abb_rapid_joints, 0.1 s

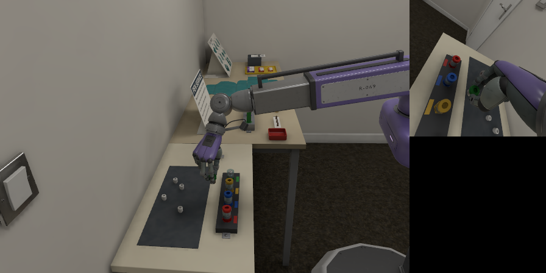R joints -12 82 149 36 -68 -76, 671 239 103, 1 -1 -100, 21 98 0, 19, tips 15 28 121, 24 62 123, 6 62 123, -8 29 64, -17 31 56. Torso joints 697. Base. Camera 423 1030 671, 28 -84 -46, -96 -29 -6
MoveAbsJ [-11.8,81.7,148.7,35.7,-68.3,-75.6], vmax, fine, tool0;
g_MoveTo 18.7;
Set_thumb [14.9,28.4,121.4];
Set_index [24.1,62.3,122.7];
Set_middle [5.6,61.8,122.7];
Set_ring [-7.7,28.7,64.5];
Set_little [-16.6,31.2,56.5];
Set_torso [697.3];
Set_base [0.0,0.0,0.0];

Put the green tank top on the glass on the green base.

MoveAbsJ [-7.7,82.1,184.0,36.4,-88.9,-102.2], vmax, fine, tool0;
g_MoveTo 3.8;
Set_thumb [16.9,42.3,117.1];
Set_index [22.8,55.1,120.8];
Set_middle [5.9,54.7,119.8];
Set_ring [-7.9,28.7,62.9];
Set_little [-15.9,31.4,57.3];
Set_base [0.1,-0.1,0.0];
